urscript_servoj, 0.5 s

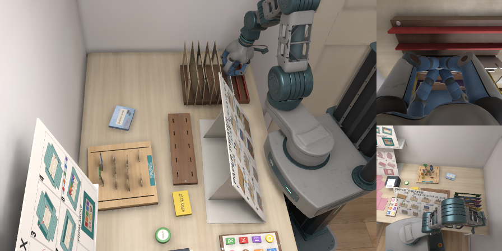R joints 85 16 17 133 -15 28 -120, 96 -468 860, 21 -7 -97, 88 45 16, 4, tips 0 -12 155, 12 0 156, 0 11 156, -11 0 156. Torso joints 588. Base. Camera 775 471 2017, -29 -52 -80, -91 40 7
servoj([1.4856, 0.2714, 0.2937, 2.3141, -0.2567, 0.4891, -2.0921])
rq_move(248)
set_thumb([0.000, -0.012, 0.155])
set_index([0.012, 0.000, 0.156])
set_middle([0.000, 0.011, 0.156])
set_ring([-0.011, 0.000, 0.156])
set_torso([0.588])
set_base([0.000, 0.000, 0.0000])

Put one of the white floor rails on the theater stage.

servoj([1.3687, 0.2438, -0.0240, 2.2209, -0.1971, 0.8942, -1.9019])
rq_move(255)
set_thumb([0.000, -0.001, 0.149])
set_index([-0.007, 0.000, 0.144])
set_middle([0.000, -0.007, 0.145])
set_ring([0.007, 0.000, 0.144])
set_base([0.000, 0.000, -0.0002])
